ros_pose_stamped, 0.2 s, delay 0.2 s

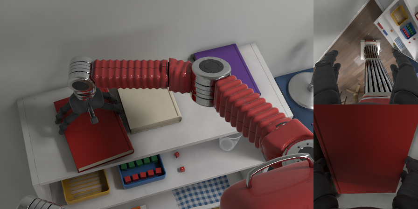R 627 -301 21, 4 -3 -100, 64 77 0, 126, tips 18 -92 134, 18 90 136, -18 90 136, -18 -93 134. L 410 119 230, 0 0 -100, 0 -100 0, 126, tips 18 74 147, 18 -74 147, -18 -74 147, -18 74 147. Camera 108 287 1292, 24 -48 -84, -88 -47 1
right_pose: {position: {x: 0.6267, y: -0.3006, z: 0.0213}, orientation: {x: 0.337, y: 0.941, z: -0.006, w: 0.024}}
right_gripper: {position: 0.1261}
right_thumb: {thumb_x: 0.0184, thumb_y: -0.0921, thumb_z: 0.1338}
right_index: {index_x: 0.0184, index_y: 0.0902, index_z: 0.1357}
right_middle: {middle_x: -0.0184, middle_y: 0.0899, middle_z: 0.1359}
right_ring: {ring_x: -0.0184, ring_y: -0.0930, ring_z: 0.1341}
left_pose: {position: {x: 0.4104, y: 0.1190, z: 0.2297}, orientation: {x: -1.000, y: 0.000, z: 0.001, w: 0.000}}
left_gripper: {position: 0.1261}
left_thumb: {thumb_x: 0.0184, thumb_y: 0.0740, thumb_z: 0.1466}
left_index: {index_x: 0.0184, index_y: -0.0741, index_z: 0.1465}
left_middle: {middle_x: -0.0184, middle_y: -0.0741, middle_z: 0.1465}
left_ring: {ring_x: -0.0184, ring_y: 0.0741, ring_z: 0.1465}

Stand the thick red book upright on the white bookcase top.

right_pose: {position: {x: 0.6249, y: -0.2948, z: 0.0701}, orientation: {x: 0.345, y: 0.924, z: -0.055, w: 0.154}}
right_thumb: {thumb_x: 0.0184, thumb_y: -0.0715, thumb_z: 0.1433}
right_index: {index_x: 0.0184, index_y: 0.0572, index_z: 0.1484}
right_middle: {middle_x: -0.0184, middle_y: 0.0571, middle_z: 0.1478}
right_ring: {ring_x: -0.0184, ring_y: -0.0598, ring_z: 0.1476}
left_pose: {position: {x: 0.4093, y: 0.1193, z: 0.2302}, orientation: {x: -1.000, y: 0.000, z: 0.000, w: 0.000}}
